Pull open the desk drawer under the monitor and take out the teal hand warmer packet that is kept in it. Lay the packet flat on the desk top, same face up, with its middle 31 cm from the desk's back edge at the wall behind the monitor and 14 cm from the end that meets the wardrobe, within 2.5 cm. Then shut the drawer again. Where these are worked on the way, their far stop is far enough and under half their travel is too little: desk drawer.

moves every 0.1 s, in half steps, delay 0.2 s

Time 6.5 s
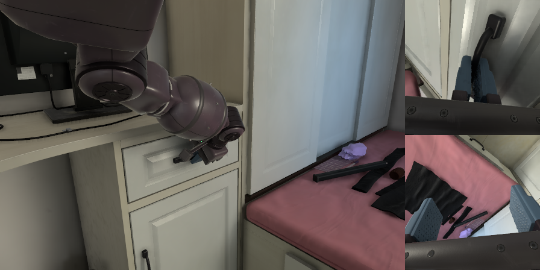C518 R607500370500600499400500509094e689460339 L497575442454570555454429553008e468503358

L579502408
L581502406
L581502406
L583502406
L583502406
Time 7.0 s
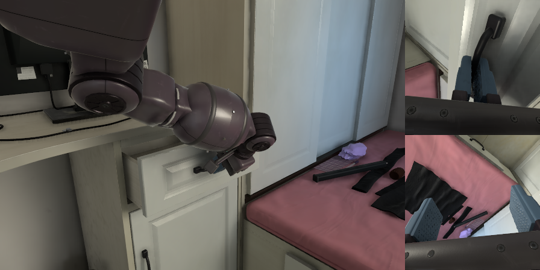C518 R607500369500600499400500509094e689460339 L514575422454570555454428553008e469509354

L583502406
L585502406e538528485
L585502406e542528485
L585502406e547530481
R502500500 L576502416e547530481
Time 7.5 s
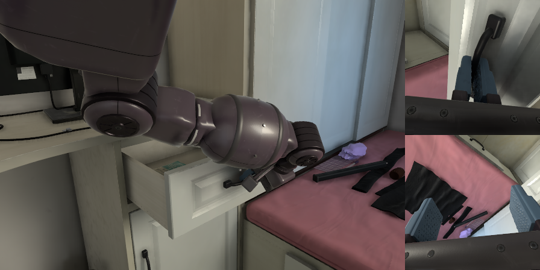C518 R607500369500600499400500509094e689460339 L533575399453569555454428552008e476515350

L564502432
L545502453
hold
L518502487
hold
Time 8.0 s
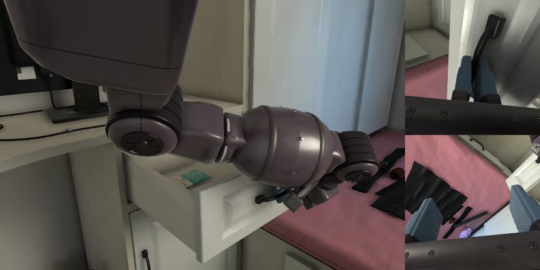C518 R607500369500600499400500509094e689460339 L543575387453570555455428553008e483520347

hold
L516502490498502498517
hold
hold
hold
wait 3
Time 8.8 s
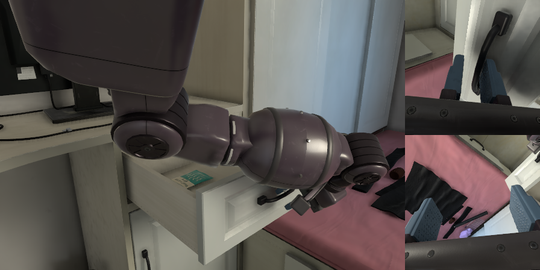C518 R608500369500600499400500509094e689460339 L546575385454570554454429553025e484521346

hold
hold
hold
L512484486504500496500
L523464473506500488500
L527444471505502480500
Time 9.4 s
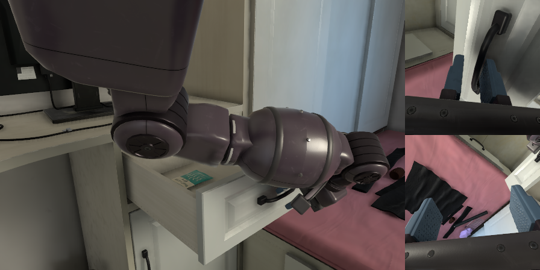C518 R608500369500600500400500509094e689460339 L546575385454570555454429553025e484521346

L517434478501502476500
L504430492495504470500e456484507
L494430504489506468500
L479430517485506468500
L465434527481506469500
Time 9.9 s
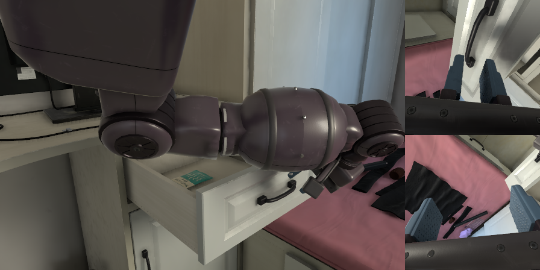C518 R608500369500600500400500509094e689460339 L550559380471578556442440554025e475518346

L443452542483504479500
L424472558484502492500
L414490566486500504500
L410498569486500508500e446452510
L410502567488500510500e452452511
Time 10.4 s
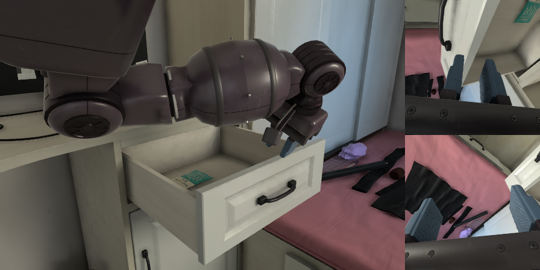C518 R608500369500600500400500509094e689460339 L536546390488589544435459564025e457509347

L410502567488500510500
L410504565488500510500
L410502567488500510500
L412508568490500510500
L418516566492500508500
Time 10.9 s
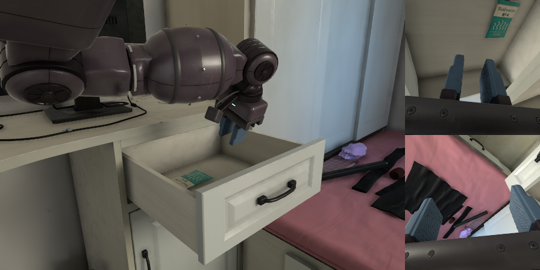C518 R608500369500600500400500509094e689460339 L511547409480592533439462569025e447498349

L438526552494500506500
L459526539
L481518519
L492506508
hold
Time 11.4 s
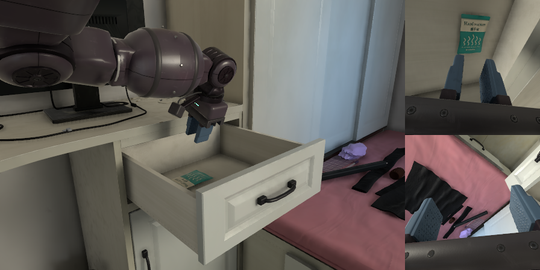C518 R608500369500600500400500509094e689460339 L497552421476593529440463571025e445495350

hold
R500502500 L502504498
R500514500498500500500e500520504 L502518496498500500500e502518500
R500534500e502548514 L500540494496500500500e500548500
R500556502496500500500e503574522 L500560494494500502500e496574500
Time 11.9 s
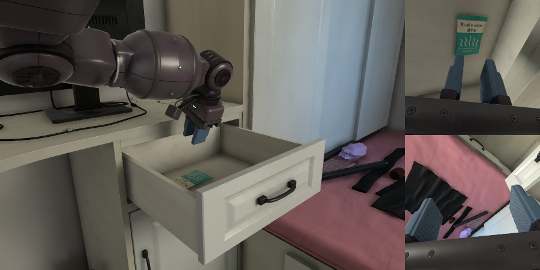C518 R608500369500600500400500509094e689461339 L497553421476593529440462571025e446496350

R500562504496500500500e505582526 L500568496e496582502
R500554502e505576526 L500556500500500500500e494576502
R500542498e505568526 L500544498e490566504
R500540500e505564526 L500538502e490562508
R500540500e505566526 L500538502e492562508
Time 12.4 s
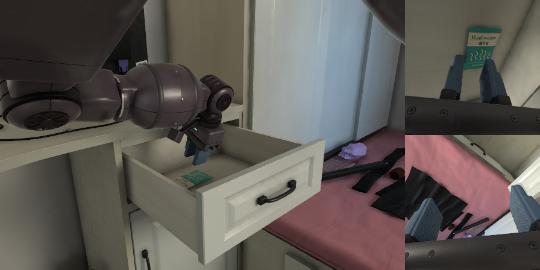C518 R608515369500600497400500509094e690481345 L497569420476593526440464572025e444516350

R500536500502500500500e503566528 L500532504502500500500e492562506
R500526498504500500500e501564530 L502522506e492560508
R500514500504500500500e499552530 L502506508504500500500e494552508
R500500500e497526518 L502492508504500500500e498528504
hold
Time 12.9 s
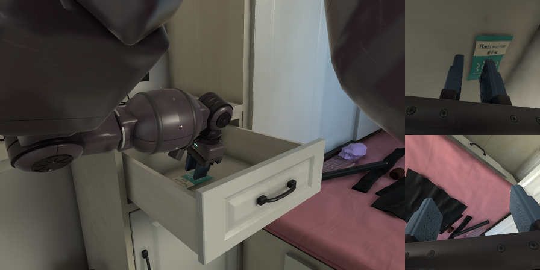C518 R608523369500600499400500509094e691497353 L497576421476593527440463571025e442531352

R500496498 L500496500
R500506500500500500500
hold
L498504506
L493510526
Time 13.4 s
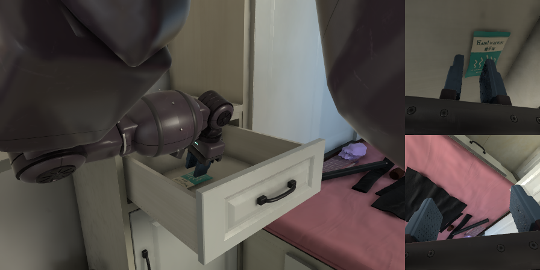C518 R608522369500600500400500509094e690498353 L497575422476593528440463571025e442532352

L489524544
L487528552
L485524552
L487524548
L491524538
